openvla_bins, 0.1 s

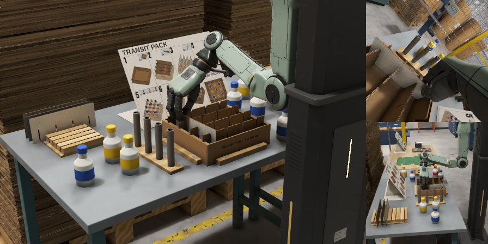R -6 -21 1779, -14 86 48, -78 20 -59, 0, tips 20 48 148, 31 65 150, 8 65 150, -13 52 67. Base. Camera 780, -2 -92 -39

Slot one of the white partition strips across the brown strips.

128 131 129 128 128 128 0 128 128 128 128 128 128 128 128 128 128 128 128 128 128 128
